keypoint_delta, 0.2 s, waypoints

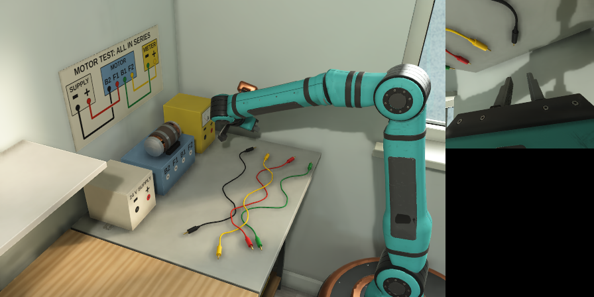R 107 747 1366, 49 63 60, -77 -1 63, 30. Camera 854, 0 52 85, 100 0 0

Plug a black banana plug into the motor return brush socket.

R480520512523497469536498483
